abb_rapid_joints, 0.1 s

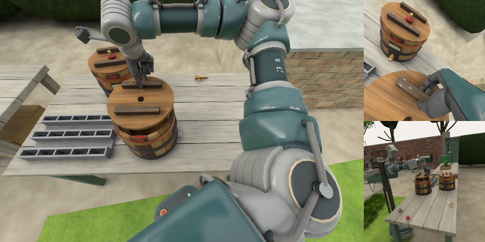R joints 106 42 -95 109 81 -93 95, 519 -107 288, -22 13 -97, 84 -47 -26, 17, tips 15 31 124, 23 64 125, 5 64 125, -10 43 56, -22 42 51. Torso joints 692. Base. Head -31 58. Camera 113 -39 629, 45 -28 -85, -52 -85 0
MoveAbsJ [105.8,42.1,-95.2,108.7,80.6,-93.1,94.9], vmax, fine, tool0;
g_MoveTo 17.5;
Set_thumb [14.5,31.3,124.3];
Set_index [22.7,63.7,125.1];
Set_middle [5.3,63.8,124.6];
Set_ring [-10.0,42.6,55.9];
Set_little [-21.9,41.9,50.9];
Set_torso [691.7];
Set_base [0.0,0.0,0.0];
Set_head [-31.4,57.8];

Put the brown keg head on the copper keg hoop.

MoveAbsJ [104.8,41.0,-95.3,109.4,80.8,-93.4,97.1], vmax, fine, tool0;
g_MoveTo 2.6;
Set_thumb [17.9,65.2,108.4];
Set_index [21.6,47.5,119.2];
Set_middle [5.2,49.1,118.2];
Set_ring [-10.5,42.1,56.0];
Set_little [-21.5,41.9,50.8];
Set_base [0.0,-0.1,0.0];
